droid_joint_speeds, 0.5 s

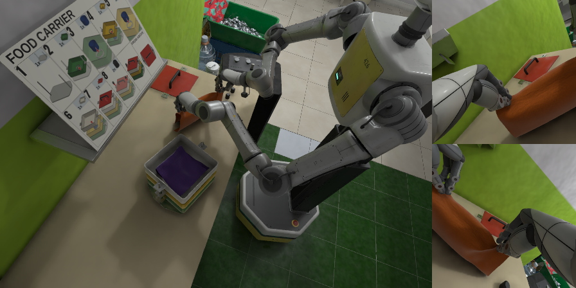R joints 33 41 -75 120 -14 -106 106, 545 -196 950, 30 -16 -94, 82 -45 34, 0, tips 17 39 135, 25 54 136, 7 54 136, -11 52 131. L joints 36 19 -49 91 24 -42 20, 693 -44 951, 25 -24 -94, -68 65 -35, 0, tips 17 -44 135, 25 -52 135, 7 -54 137, -11 -51 131. Torso joints 862. Base. Camera 619 697 1817, -8 -55 -83, -99 -7 14

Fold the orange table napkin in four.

[-0.10, -0.26, -0.22, -0.08, -0.21, -0.19, 0.10, 1.00, 0.000, 0.000, 0.000, 0.000, 0.000, 0.000, 0.000, 0.000, 0.000, 0.000, 0.000, 0.000, -0.32, 0.19, 0.00, 0.28, -0.10, 0.07, -0.02, 1.00, 0.000, 0.000, 0.000, 0.000, 0.000, 0.000, 0.000, 0.000, 0.000, 0.000, 0.000, 0.000, -0.002, 0.000, 0.000, 0.000]
